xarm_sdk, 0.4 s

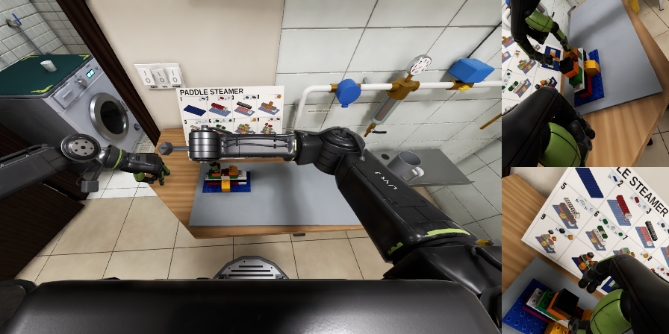R 452 121 146, 1 0 -100, 100 3 1, 42, tips 14 18 124, 23 75 125, 6 76 125, -10 42 59, -22 41 54. L 390 310 114, 1 1 -100, -34 94 0, 0, tips 22 -44 80, 18 -48 125, 6 -44 75, -10 -40 66, -22 -39 59. Base. Head 0 54. Camera 96 5 608, 59 0 -81, 0 -100 0
right.set_servo_cartesian([451.6, 121.3, 145.8, 179.5, -0.1, 91.6])
right.set_gripper_position(376)
right.move_thumb(14.4, 18.1, 124.4)
right.move_index(23.4, 75.0, 125.4)
right.move_middle(6.5, 76.0, 124.8)
right.move_ring(-9.9, 41.6, 59.4)
right.move_little(-22.0, 40.5, 53.6)
left.set_servo_cartesian([389.7, 309.9, 114.2, 179.8, 0.8, -159.9])
left.set_gripper_position(0)
left.move_thumb(21.6, -44.1, 80.3)
left.move_index(17.7, -47.6, 124.5)
left.move_middle(5.8, -43.7, 74.6)
left.move_ring(-10.2, -40.2, 66.3)
left.move_little(-22.4, -38.9, 59.3)
base.move(0.0, 0.0, 0.0)
head.move(0.0, 53.9)

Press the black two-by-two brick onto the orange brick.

right.set_servo_cartesian([450.1, 48.4, 155.4, 179.5, 0.0, 111.0])
right.set_gripper_position(369)
right.move_thumb(14.7, 18.1, 124.4)
right.move_index(23.3, 74.9, 125.4)
right.move_middle(6.5, 75.4, 125.2)
right.move_ring(-9.9, 41.8, 63.4)
right.move_little(-21.7, 39.9, 57.8)
left.set_servo_cartesian([390.0, 308.8, 114.2, 179.8, 0.8, -159.9])
left.move_thumb(22.1, -44.3, 80.0)
left.move_index(17.2, -48.4, 124.4)
left.move_middle(6.6, -43.2, 75.2)
left.move_ring(-10.3, -39.8, 66.7)
left.move_little(-21.9, -38.2, 59.7)
